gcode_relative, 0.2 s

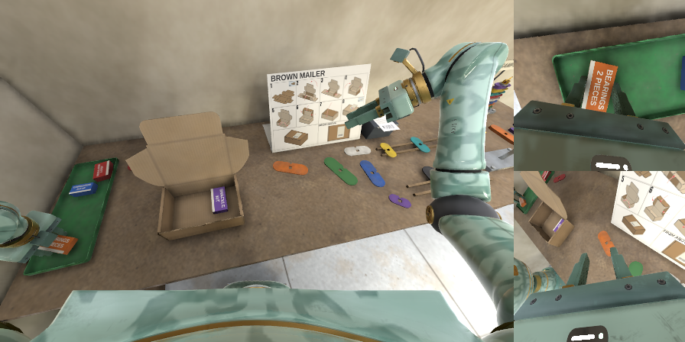R 534 -260 265, 19 66 -73, 89 -43 -17, 39. L 266 599 34, 5 30 -95, 99 -15 0, 45. Base. Head 0 54. Camera 145 1 567, 58 0 -81, 0 -100 0

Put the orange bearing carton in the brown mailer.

T2 G91 G1 X-0.6 Y-0.4 Z26.9 A0.0 B0.0 C0.0 S40.9
